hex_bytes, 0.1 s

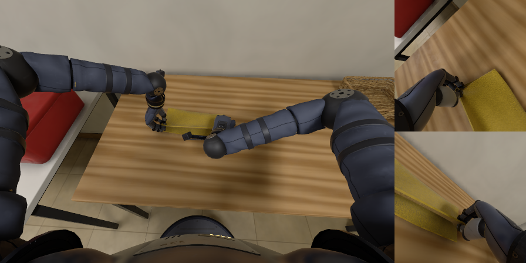R 100 551 393, 19 93 32, 23 -36 91, 0, tips 13 47 121, 21 56 126, 3 54 125, -12 49 122, -27 51 109. L -138 548 426, 46 89 -1, 89 -46 -3, 0, tips 15 -53 119, 24 -59 126, 3 -56 124, -13 -51 122, -27 -54 109. Base. Head 0 55. Camera 583, 0 82 57, 100 0 0

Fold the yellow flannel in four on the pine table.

8017E9811800800800FFF8008008008008008008008008008008008008008008007F67F2816800800800FFF800800800800800800800800800800800800800800800800800800800800
